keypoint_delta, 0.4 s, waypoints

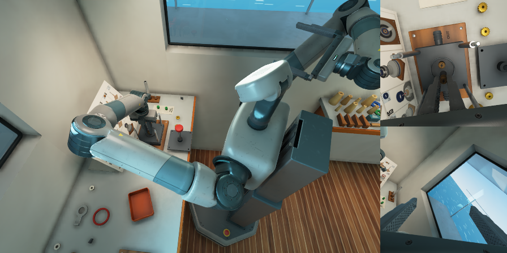R 344 377 608, -71 8 70, 48 -67 57, 128. L -235 870 571, 0 100 0, 100 0 -10, 16. Base. Camera 1783, 0 82 57, 100 0 0

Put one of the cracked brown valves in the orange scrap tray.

R501500499 L500465410485501501517501498 B500500500
